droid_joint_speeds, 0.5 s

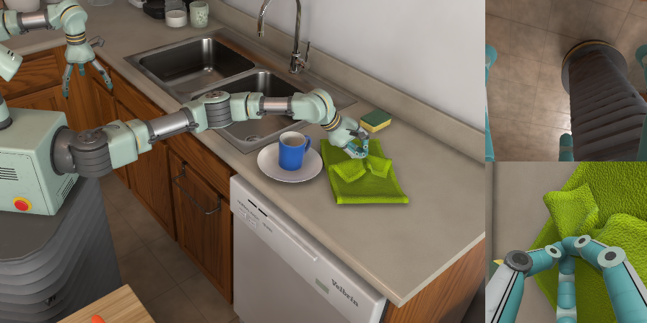R joints 89 44 78 56 97 71 -47, 319 -926 69, 19 -66 -72, -19 70 -69, 0, tips 0 -6 147, 9 -3 145, -5 3 146. L joints 112 9 -91 82 -108 117 -56, 489 -14 130, 0 0 -100, 0 -100 0, 142, tips 0 82 147, 71 -41 147, -71 -41 147. Torso joints 285. Camera -858 -703 936, 78 9 -62, 12 -99 1

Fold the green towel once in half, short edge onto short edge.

[-0.12, -0.06, -0.01, -0.23, -0.02, -0.14, 0.38, 0.74, 0.000, 0.000, 0.000, 0.000, 0.000, 0.000, 0.000, 0.000, 0.000, 0.00, 0.00, 0.00, 0.00, 0.00, 0.00, 0.00, 0.00, 0.000, 0.000, 0.000, 0.000, 0.000, 0.000, 0.000, 0.000, 0.000, 0.000]
